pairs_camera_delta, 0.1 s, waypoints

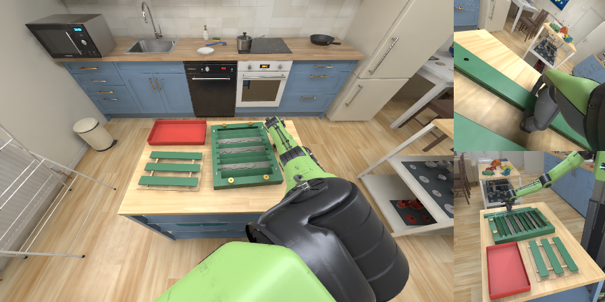R 328 -24 907, -1 62 79, 100 -7 6, 22, tips 17 22 106, 17 71 108, 7 45 62, -10 43 55. Base. Head -35 52. Camera 704, 0 -62 -79

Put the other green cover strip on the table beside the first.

position x=+0 y=+1 z=+2 rotation rx=+0.2 ry=-0.2 rz=+0.1 grip=+1 thumb thumb_x=+0 thumb_y=-1 thumb_z=+0 index index_x=+0 index_y=+1 index_z=+0 middle middle_x=+0 middle_y=-1 middle_z=+1 ring ring_x=+0 ring_y=+0 ring_z=+0 | base forward=+0 left=+0 turn_left=+0.0 | head pan=+0.1 tilt=+0.0
